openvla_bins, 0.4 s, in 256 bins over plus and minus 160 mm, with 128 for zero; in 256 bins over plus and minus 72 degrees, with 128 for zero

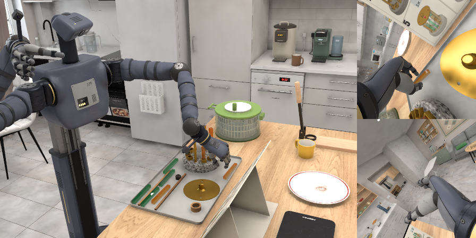R -356 -160 976, 93 22 -31, -37 35 -86, 96, tips 15 -12 123, 21 106 124, 4 106 125, -13 107 122, -28 104 102. L 183 197 1548, 25 71 66, -85 -16 49, 11, tips 15 -29 125, 15 -65 125, 6 -44 74, -10 -40 66, -22 -39 59. Camera 866, -6 -92 -40

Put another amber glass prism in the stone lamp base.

128 128 128 128 128 128 255 128 128 128 128 128 128 128 128 128 128 128 128 128 128 128 131 141 126 128 128 128 28 128 128 128 128 128 128 128 128 128 128 128 128 128 128 128
